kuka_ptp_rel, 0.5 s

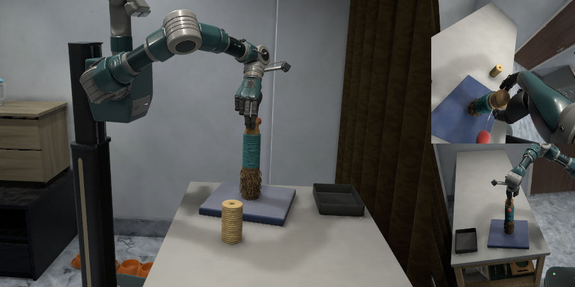R joints 120 10 -118 86 106 -106 152, 530 -40 283, 0 1 -100, 3 -100 -1, 50, tips 15 14 124, 24 79 126, 7 80 125, -10 40 66, -22 39 59. Torso joints 657. Base. Camera 817 -1363 574, -29 92 -26, 95 30 1

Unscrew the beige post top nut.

PTP_REL {A1 -0.04, A2 -0.12, A3 0.02, A4 -0.20, A5 0.00, A6 -0.04, A7 -0.08}
GRIP(37.7)
SET_thumb({thumb_x 0.2, thumb_y 8.9, thumb_z 0.0})
SET_index({index_x 0.0, index_y -5.2, index_z 0.1})
SET_middle({middle_x -0.9, middle_y -9.4, middle_z 0.1})
